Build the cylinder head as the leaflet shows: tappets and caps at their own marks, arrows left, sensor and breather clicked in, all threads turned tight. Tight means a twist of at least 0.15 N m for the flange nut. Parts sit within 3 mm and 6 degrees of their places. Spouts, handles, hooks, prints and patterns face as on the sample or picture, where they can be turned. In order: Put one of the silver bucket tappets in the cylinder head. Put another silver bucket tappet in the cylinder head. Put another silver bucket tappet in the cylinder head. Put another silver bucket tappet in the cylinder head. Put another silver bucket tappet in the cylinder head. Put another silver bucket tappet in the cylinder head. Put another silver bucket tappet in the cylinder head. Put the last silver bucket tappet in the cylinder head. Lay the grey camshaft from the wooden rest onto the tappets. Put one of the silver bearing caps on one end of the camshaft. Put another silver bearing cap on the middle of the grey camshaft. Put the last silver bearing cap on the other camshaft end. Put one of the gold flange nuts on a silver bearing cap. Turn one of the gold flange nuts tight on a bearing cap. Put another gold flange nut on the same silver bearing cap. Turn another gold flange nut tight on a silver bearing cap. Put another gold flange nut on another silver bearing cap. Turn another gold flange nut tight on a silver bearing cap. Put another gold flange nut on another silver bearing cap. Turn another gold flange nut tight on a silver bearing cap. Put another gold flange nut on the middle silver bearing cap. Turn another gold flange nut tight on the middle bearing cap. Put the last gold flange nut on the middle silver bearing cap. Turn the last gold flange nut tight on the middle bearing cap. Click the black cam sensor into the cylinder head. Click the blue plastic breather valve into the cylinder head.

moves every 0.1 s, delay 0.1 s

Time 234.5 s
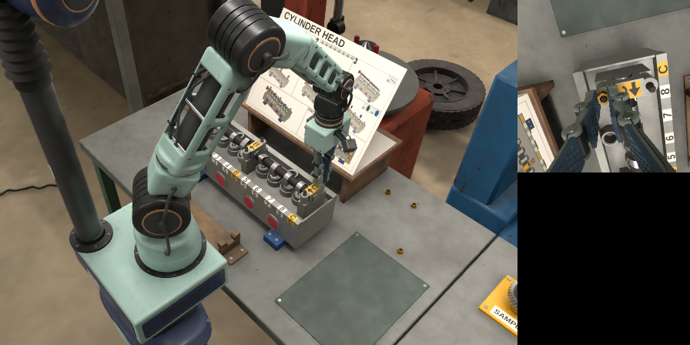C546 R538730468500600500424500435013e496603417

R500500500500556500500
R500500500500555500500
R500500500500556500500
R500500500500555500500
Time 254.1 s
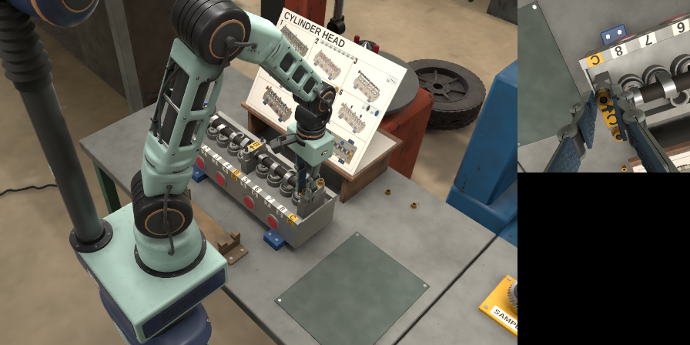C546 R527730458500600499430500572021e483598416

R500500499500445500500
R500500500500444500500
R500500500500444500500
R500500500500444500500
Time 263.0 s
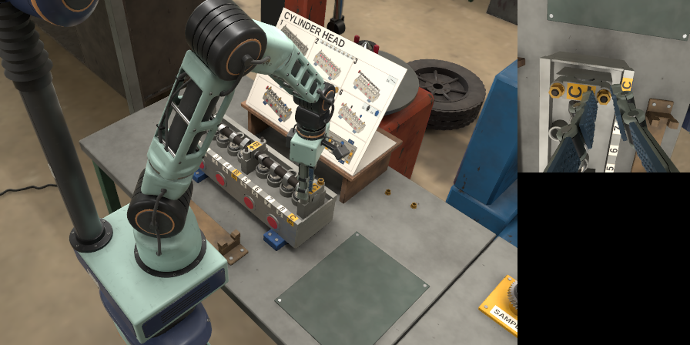C546 R528730458500600499470500404021e489599408

R500500500500444500500
R500500500500448500500
R500500500500461500500
R500500500500476500500
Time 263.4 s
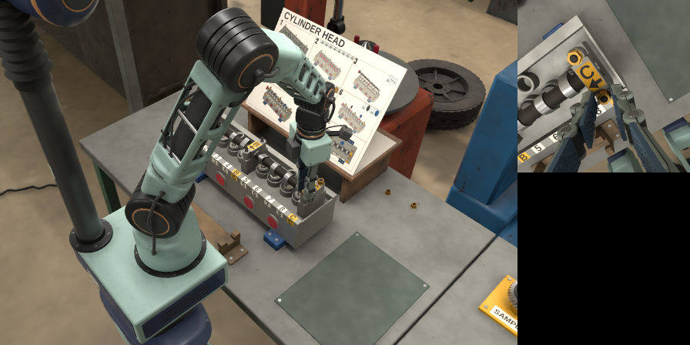C546 R528730458500600499550499413021e493601403

R500500500500490500500
R500500500500497500500
hold
R500500500500501500479
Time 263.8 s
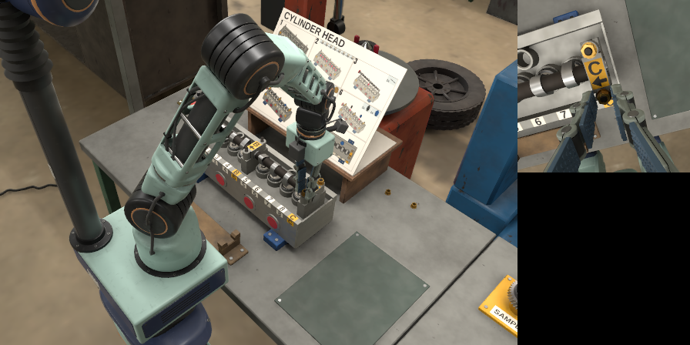C546 R528730458500600499568499426021e495602401

R500500500500501500500
hold
hold
hold
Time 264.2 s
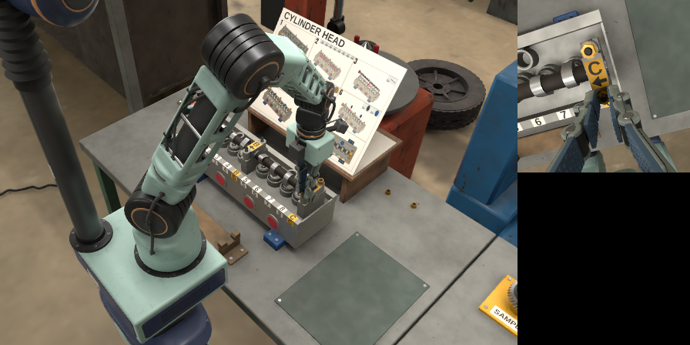C546 R528730458500600499567499426013e495602401

hold
hold
hold
R500500500500519500500
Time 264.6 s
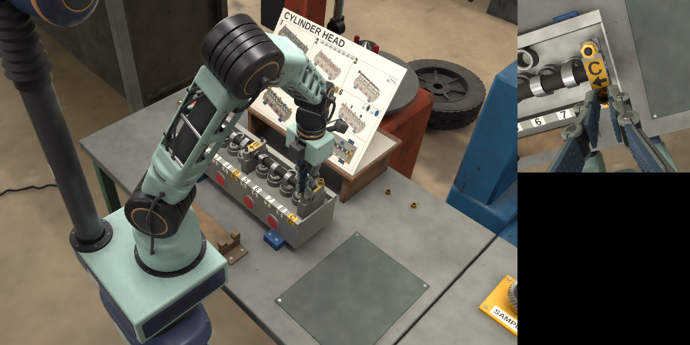C546 R528730458500600499567499426013e495602401

R500500500500540500500
R500500500500551500500
R500500500500553500500
R500500500500555500500
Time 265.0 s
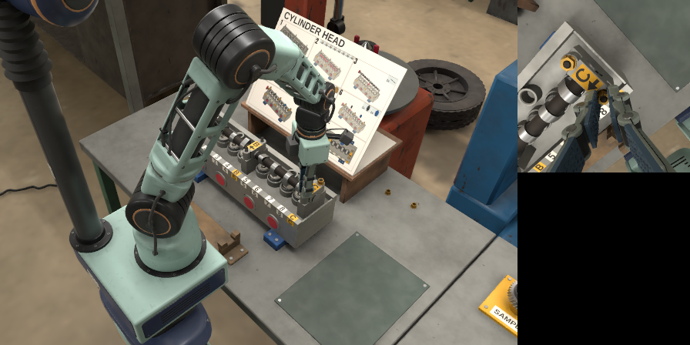C546 R528730458500600499515499401013e492600405

R500500500500555500500
R500500500500555500500
R500500500500555500500
R500500500500555500500
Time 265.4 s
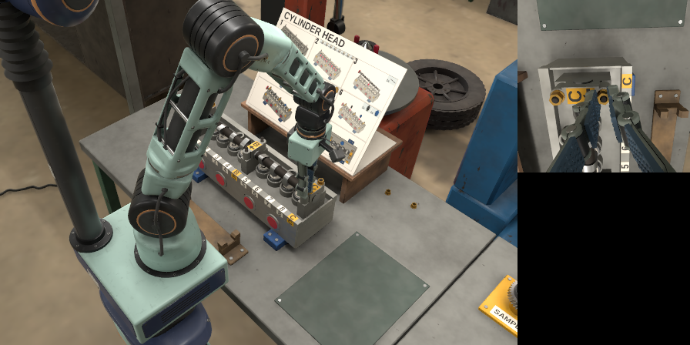C546 R528730458500600499438499422013e488599410

R500500500500556500500
R500500500500556500500
R500500500500555500500e496500504
R500500500500556500500
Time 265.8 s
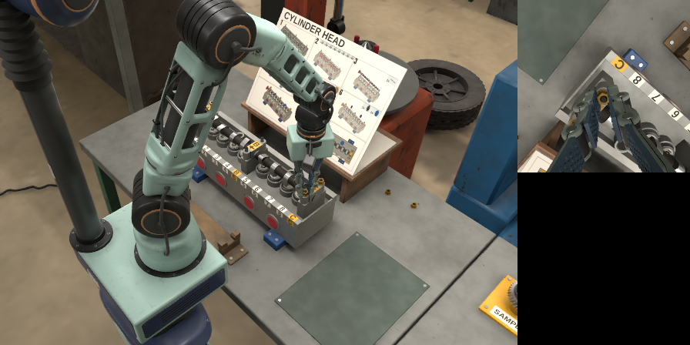C546 R528730458500600499400500493013e485598414

R500500500500556500500
R500500500500555500500
R500500500500555500500
R500500500500556499500
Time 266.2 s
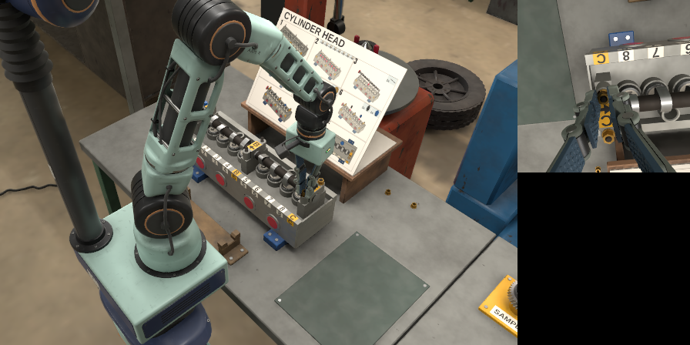C546 R528730458500600500427500568013e483598416

R500500500500556499500
R500500500500555500500
R500500500500555500500
R500500500500556500500
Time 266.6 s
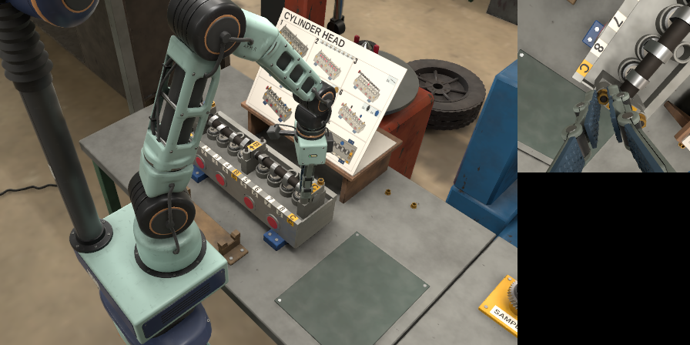C546 R528730458500600499502501600013e481598418

R500500500500555500500
R500500500500556500500
R500500500500555499500
R500500500500555499500e498499502
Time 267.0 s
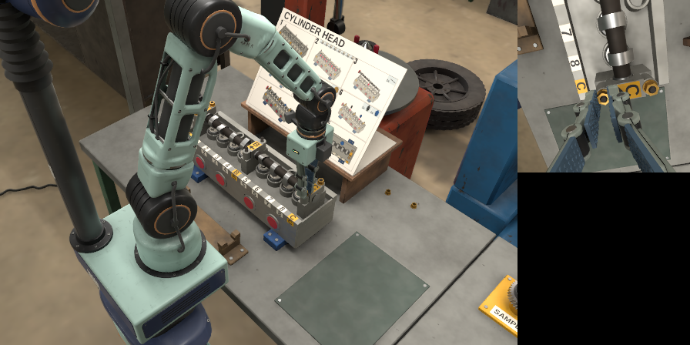C546 R527730458500600499575501566013e479598421

R500500500500556499500
R500500500500556499500
R500500500500556499500
R500500500500556499500
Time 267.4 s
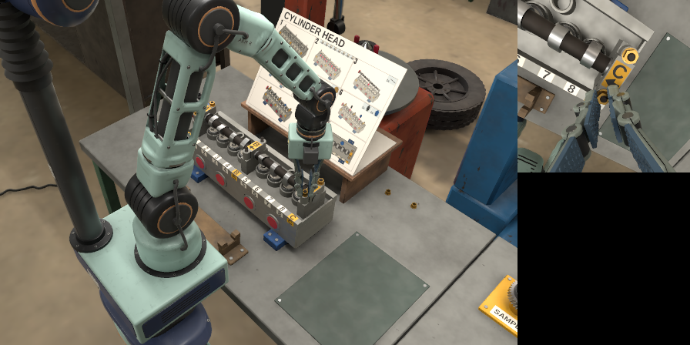C546 R527730458500600499599500490013e478598422

R500500500500553499500
R500500500500539499500
R500500500500524499510
R500500500500512500508
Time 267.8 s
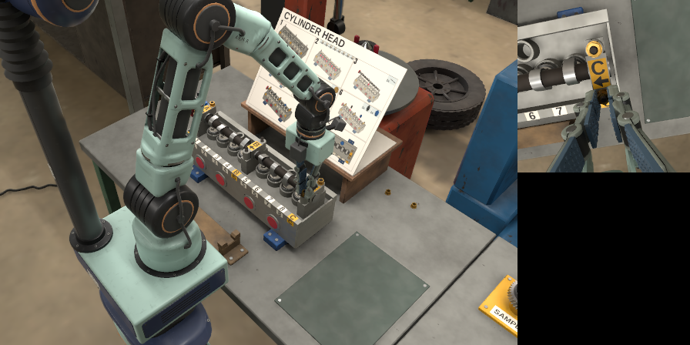C546 R527730458500600499572500431013e477598424

R500500500500504500500
hold
R500500500500497500500
R500500500500484500500
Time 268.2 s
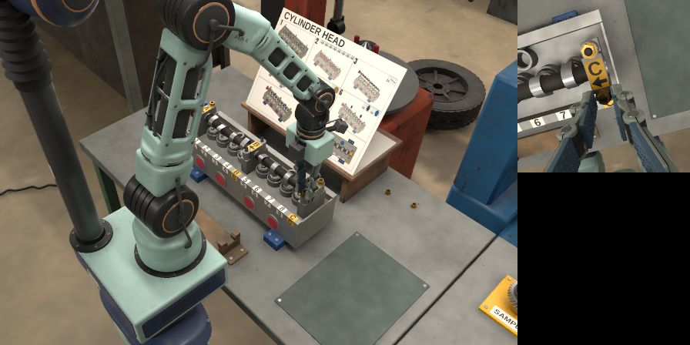C546 R527730458500600499568500426021e476598425

R500500500500470500500
R500500500500461500500
R500500500500457500500
R500501500500456500500
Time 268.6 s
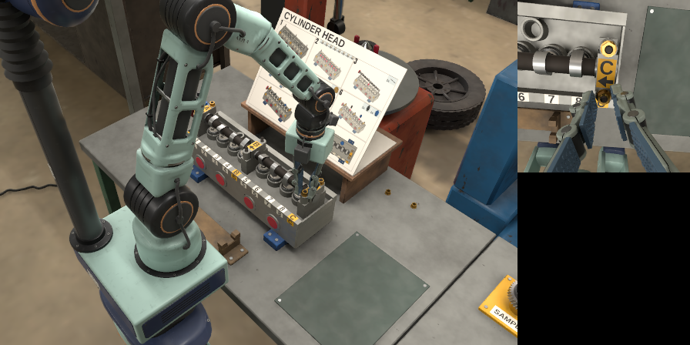C546 R527730458500600499590500457021e477597424

R500500500500458500500
R500500500500468501500
R500500500500481501500
R500500500500492500500
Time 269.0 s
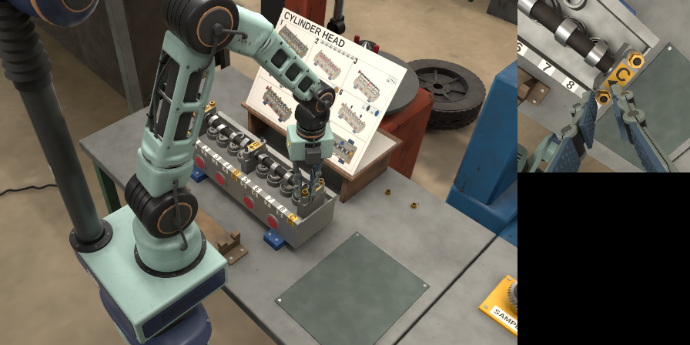C546 R527730458500600500599500517021e478597422

hold
hold
R500500500500500500479
hold
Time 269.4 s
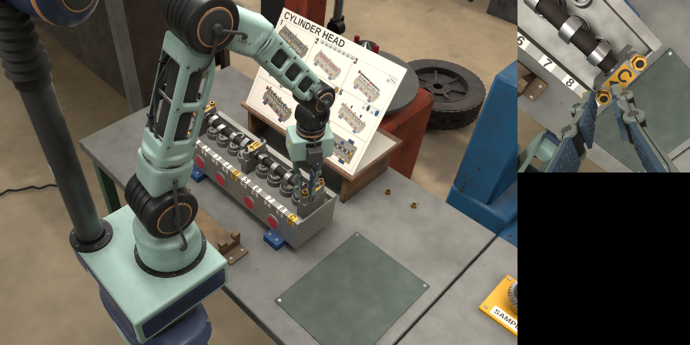C546 R527730458500600500598500521021e478597422

hold
hold
hold
hold
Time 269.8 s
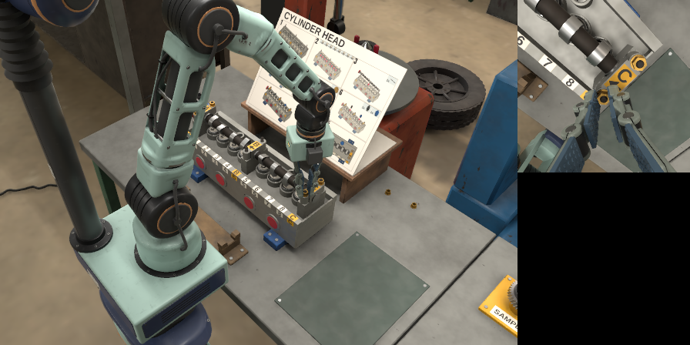C546 R527730458500600500598500522014e478597422

hold
hold
R500500500500508500500
R500500500500514500500
R500500500500514500500
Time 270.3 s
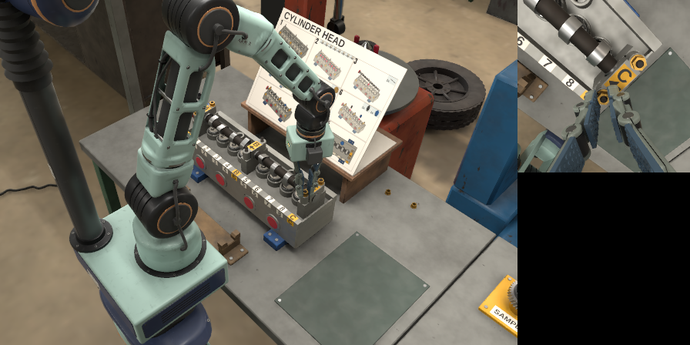C546 R527730458500600500598500518013e478597422

R500500500500510500500
hold
hold
R500500500500502500512
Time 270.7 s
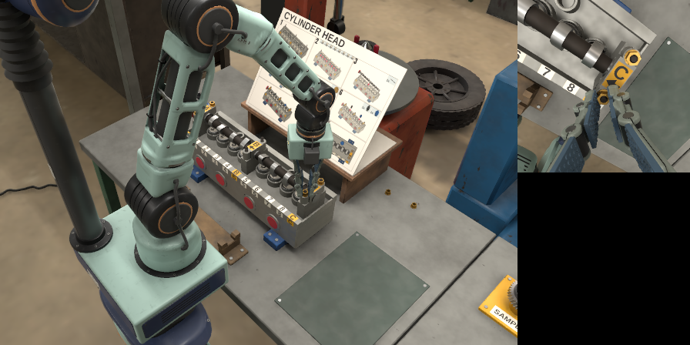C546 R527730458500600499600500506014e478597423

hold
hold
hold
R500499500
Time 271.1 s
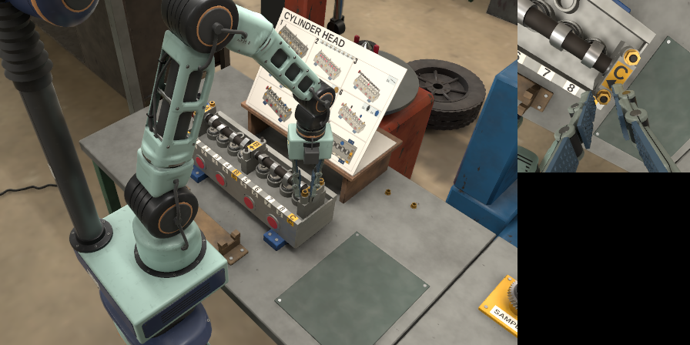C546 R527730458500600499600500504026e478597423

R501494500
R502486500
R505478502500501500500
R511475505500502500500
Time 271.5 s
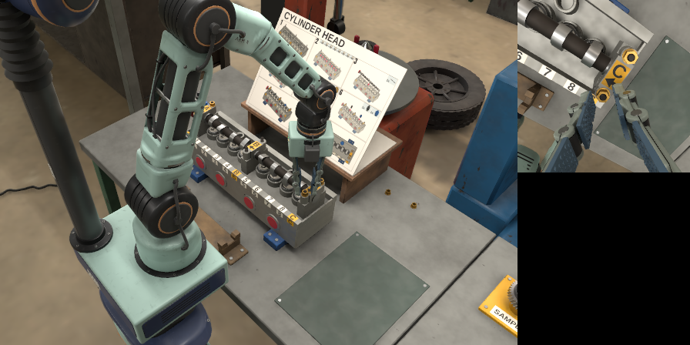C546 R528727458500600499600500504026e476597422

R522483508501505501500
R533494512502507501500
R542505515502508500500e531512513
R547511517502509499500
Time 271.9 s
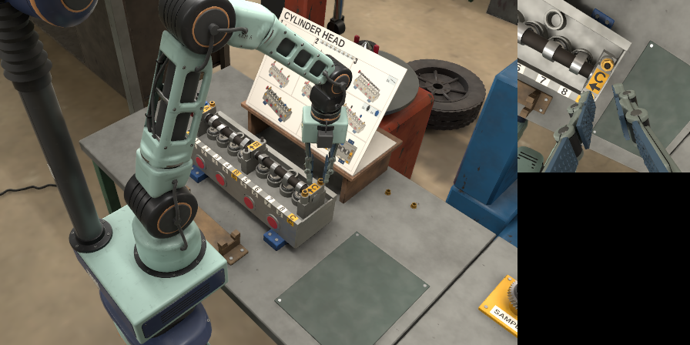C546 R537720462499600501600501497026e479598422

R547518517503510499500
R545524517503510499500
R544528516502509499500
R544530515502509499500
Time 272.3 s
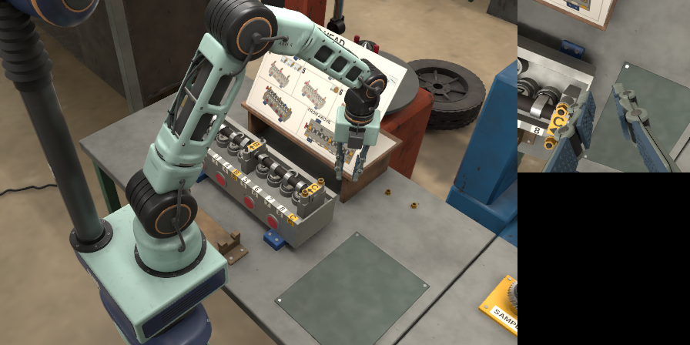C546 R556727469500600504599501483026e495606430

R542531515503509498500
R542532515503509498500
R542531515503508498500
R543532515503509498500
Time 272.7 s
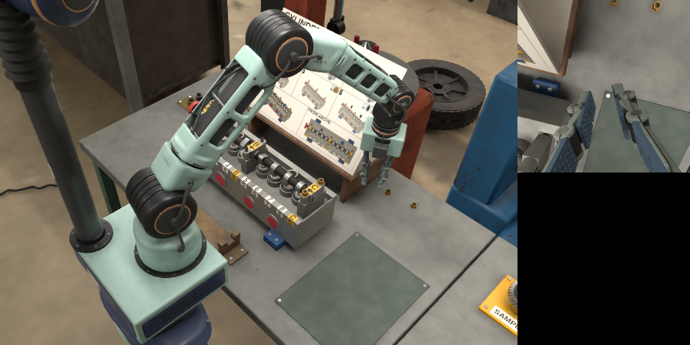C546 R572738475501600507596501472026e510620439

R542531515502509498500
R542532516502509498500
R542532516503508498500
R541532515503508498500
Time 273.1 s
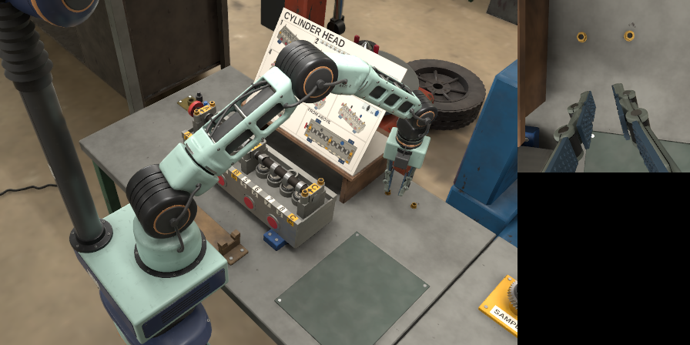C546 R593753483503600509591502458026e523639445

R535530512502507498500
R527528510501506498500
R518520508501504498500
R511513505501502498500
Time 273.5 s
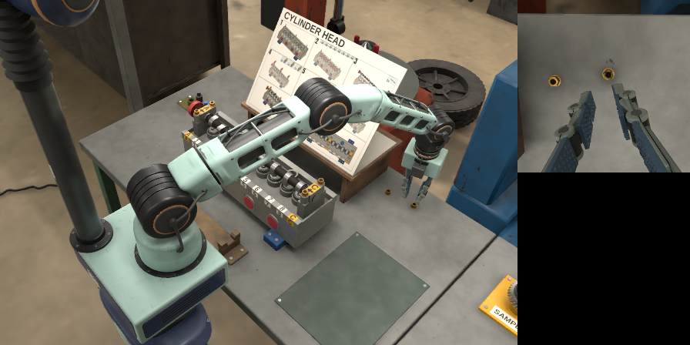C546 R608766488505599511586502449026e531661448

R505506502
hold
hold
hold
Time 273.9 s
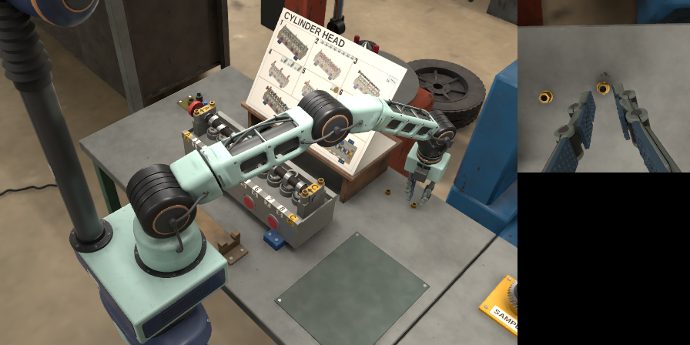C546 R611770490506599512585501447026e532667448

hold
hold
R500500501
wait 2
R501500500
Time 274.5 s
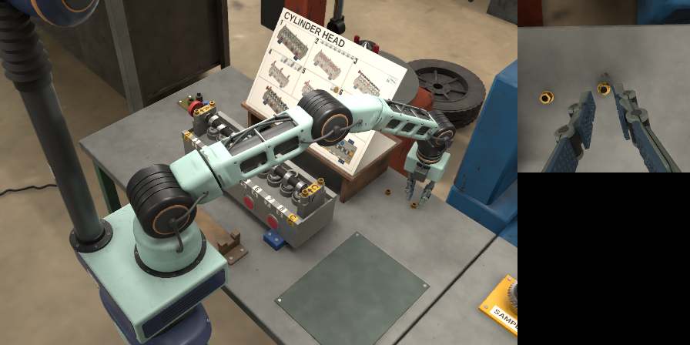C546 R611770490507599512585501447026e532667448

hold
hold
R500502500
R500505501
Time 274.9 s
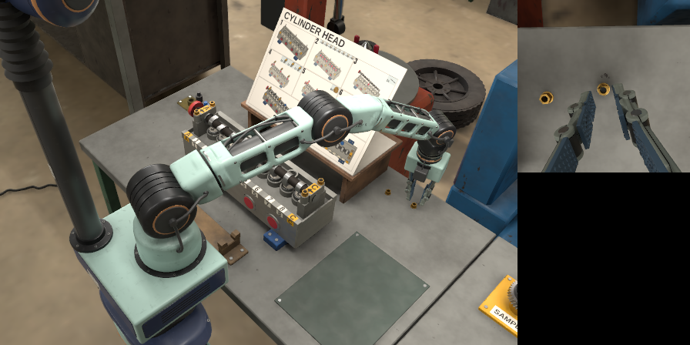C546 R611770490507599512585501447026e532667448

R500509501500499500500
R500511501500498500500
R501511501
R501509501
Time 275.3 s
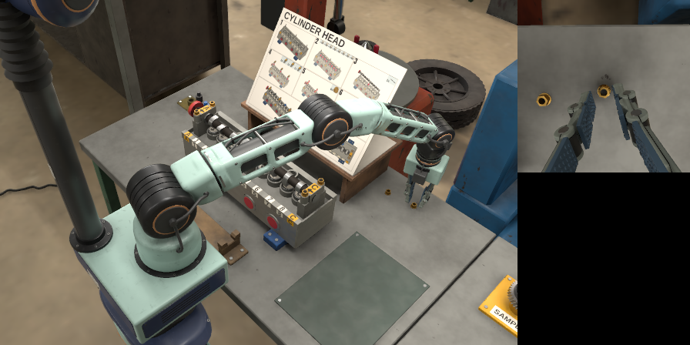C546 R611773490506599512586501449026e533670448

R501507501
R501505501
R500504500
hold
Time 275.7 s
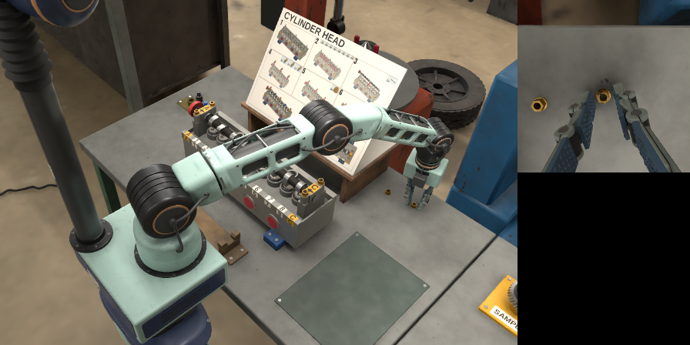C546 R611776491506599512586501449026e533673448

R500501500
hold
R500500500500500500474
hold
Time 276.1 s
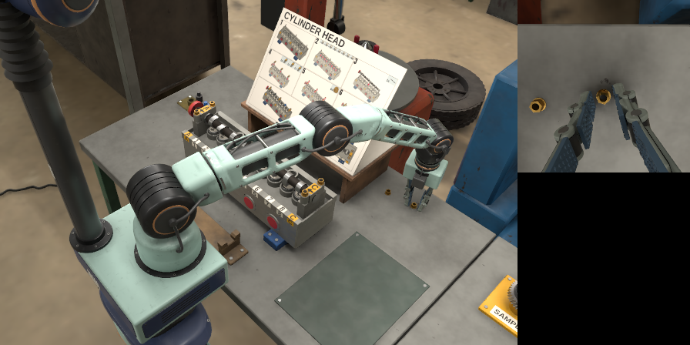C546 R611777491506599512586501449026e533674448

hold
hold
hold
hold
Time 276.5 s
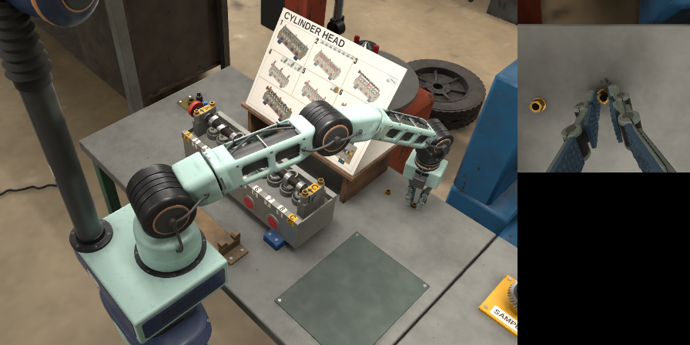C546 R611777491507599512586501449013e533674448

hold
hold
R499496500500499500500
R497491498
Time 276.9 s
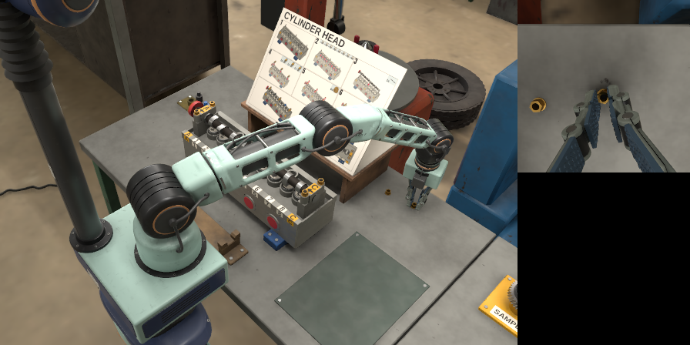C546 R611777491507599512586501449013e533674448

R493484496500498500500
R487478494500497500500e496464494
R478472491500495500500e492452492
R471469487500493501500
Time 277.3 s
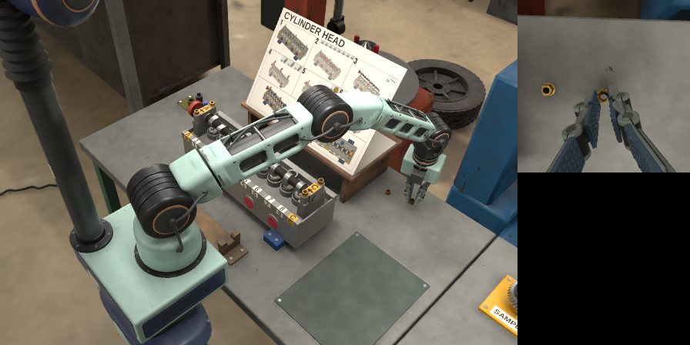C546 R607769489507599513588500452013e532663447

R464467485500490501500
R461468484499489501500
R459468484499489501500
R458468486499489501500
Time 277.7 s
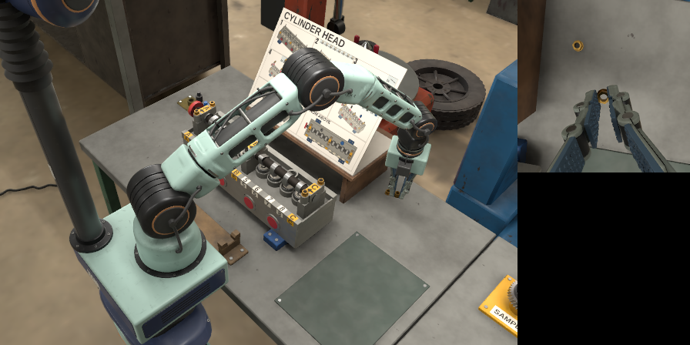C546 R591755482505599514594500466013e524639442

R458469492500489501500
R458470500500489502500
R456473508499488502500
R455476515499488501500
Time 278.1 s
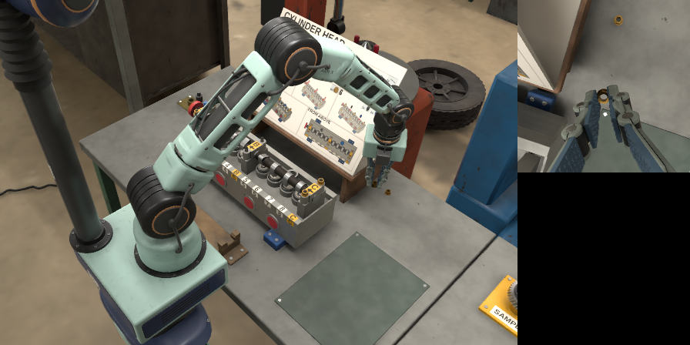C546 R573742480503599515598500482013e512621436

R453480518499487501500
R452483518499487501500
R452486519500487501500e477484496
R452486520500487501500e478486496
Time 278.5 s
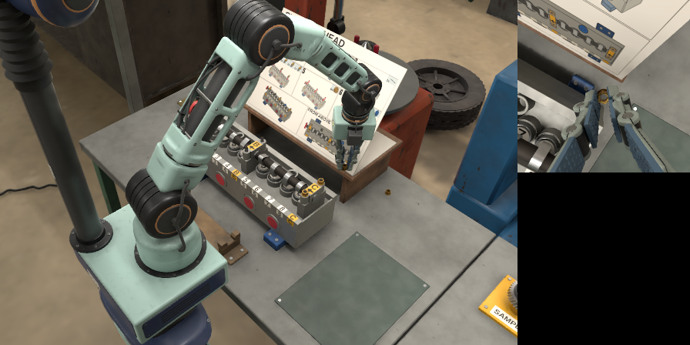C546 R552734487500599514600500501013e500611435

R452486519500487501500e478487498
R451486520500487501500e478488498
R451487520500487501500
R452487520500487501500
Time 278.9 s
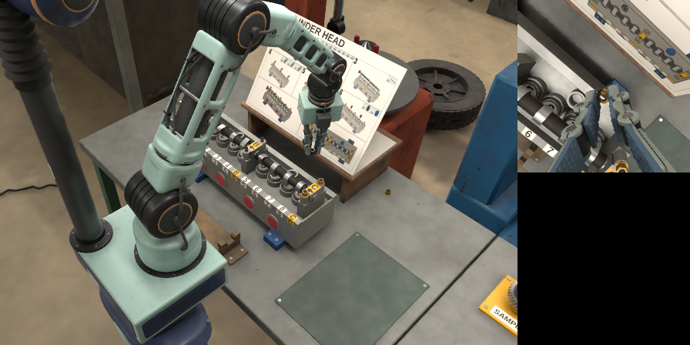C546 R531728495497599514598500520013e490605434

R452488519500488500500
R453489519500488500500
R457494517500489501500
R464500515500490501500
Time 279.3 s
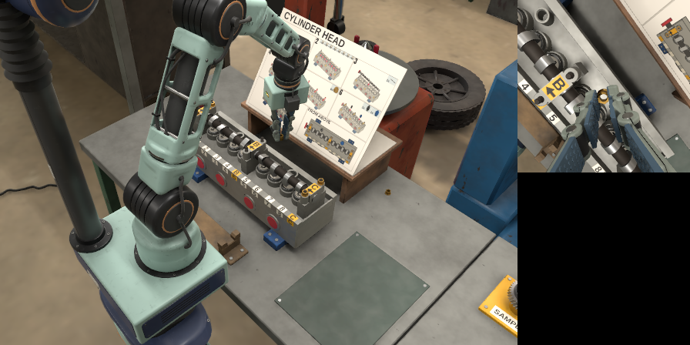C546 R511723503495599513593500538013e481601433

R475504510500493501500
R485505506500496501500
R494503502
hold
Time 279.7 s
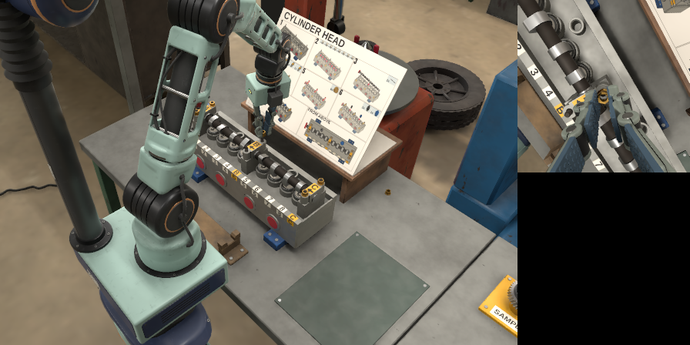C546 R501724506493599512589501546013e478601435

hold
hold
R500502500
R500503500
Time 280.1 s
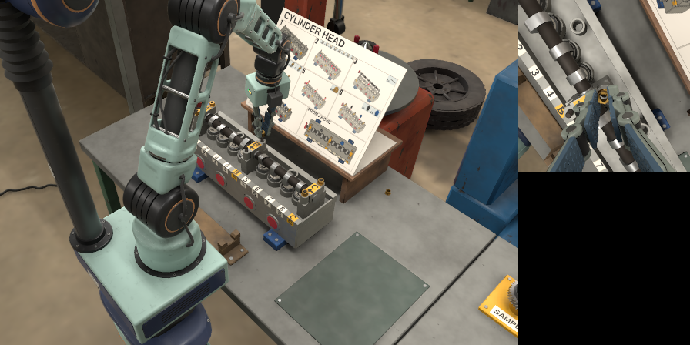C546 R501724506493599512589501546013e478601435

R501505500
R501505500
R500505500
R500505500
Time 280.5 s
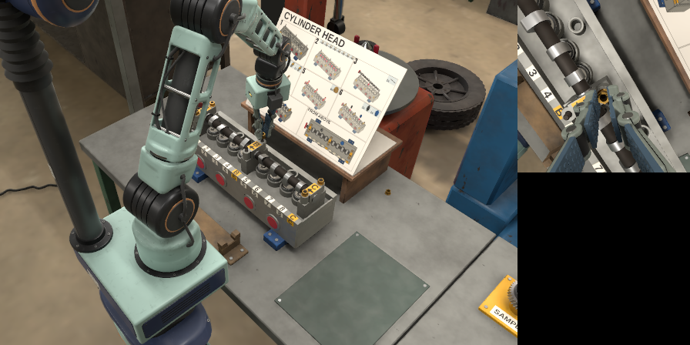C546 R501726506493599512589501546013e479602436

R500505500501499499500
R500505500
R500504500500500500500
hold
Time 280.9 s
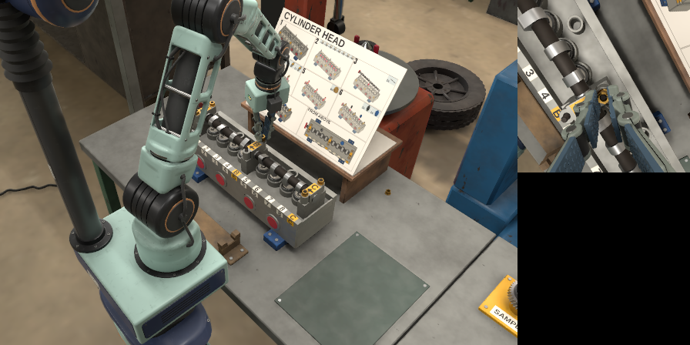C546 R501728506493599513588500547013e479602437

R500502501
hold
hold
R500502501500500500510
R500502501500500500508
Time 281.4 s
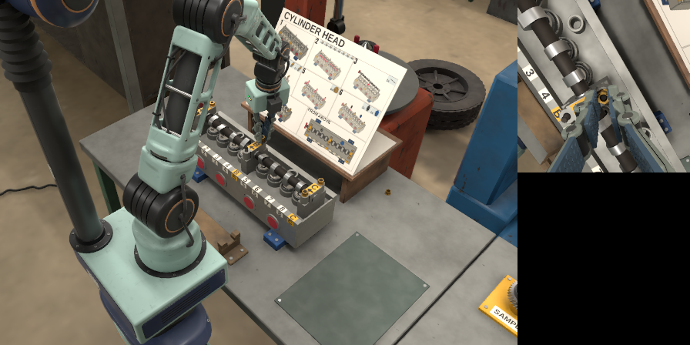C546 R501729506493599512589500547013e480602437

hold
hold
R501499500500496500500
R501499500500490500500
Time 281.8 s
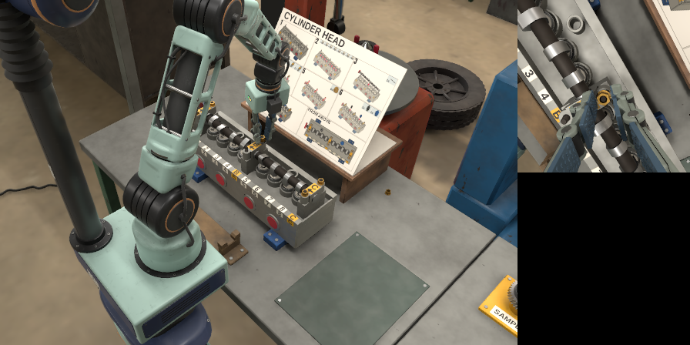C546 R501729506493599512588500547021e480603437

R500500500499479500500
R500500501499465499500
R501500501499455499500e518508502
R501500501500450499500
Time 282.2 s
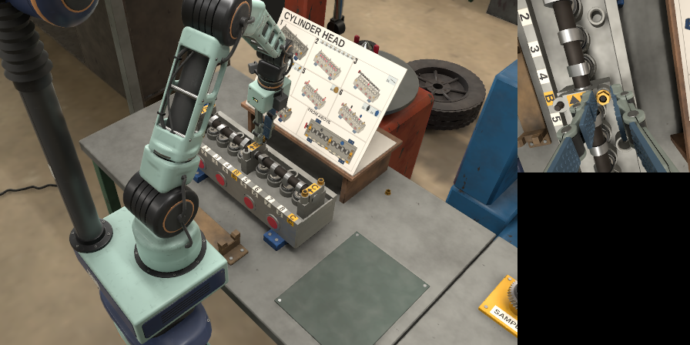C546 R501729507490599509569500572021e483604438

R500501501500448499500
R499500501500448499500
R500500501500447498500
R500500501500447498500
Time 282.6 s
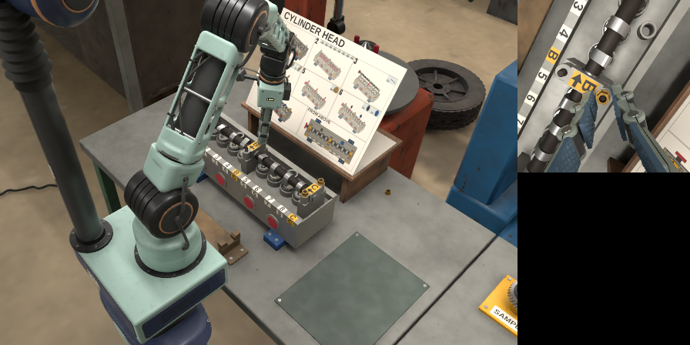C546 R501729507489599499490500600021e490608439

R499500501500447499500e512507502
R499500500501447499500
R500500500501447499500
R499500500501447499500
